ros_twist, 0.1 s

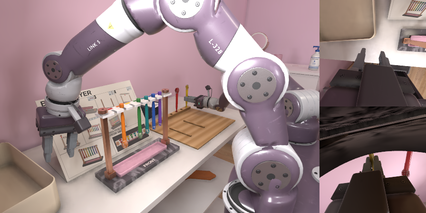R 686 -468 84, 99 11 0, -11 99 0, 11. L 468 409 205, 24 12 -96, -16 -97 -16, 42. Base. Camera -13 567 486, 63 -70 -35, -75 -67 -1

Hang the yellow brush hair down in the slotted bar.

right_twist: {linear: {x: 0.006, y: 0.005, z: 0.085}, angular: {x: 0.00, y: 0.00, z: 0.00}}
right_gripper: {position: 0.000}
left_twist: {linear: {x: 0.000, y: 0.000, z: 0.000}, angular: {x: 0.00, y: 0.00, z: 0.00}}
left_gripper: {position: 0.042}
cmd_vel: {linear: {x: 0.000, y: 0.000}, angular: {z: 0.00}}
